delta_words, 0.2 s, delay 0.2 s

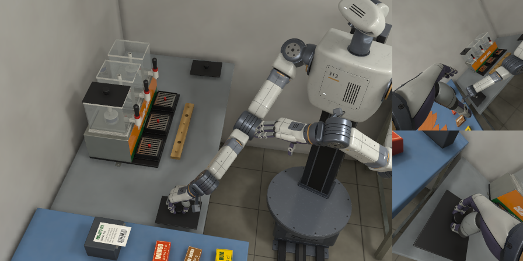R -59 1470 947, 0 100 0, -98 0 20, 20, tips 15 29 124, 24 63 126, 6 64 125, -10 40 60, -21 40 54. L 252 1002 898, -31 93 19, 80 36 -48, 96, tips 15 12 123, 21 -106 124, 4 -106 125, -13 -107 122, -28 -104 102. Base. Camera 1527, 0 73 68, 100 -1 0

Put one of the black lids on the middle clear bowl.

R up 7 close 15t501509498i499494499m500497499r500501496l500501498 L right 0 B500500500
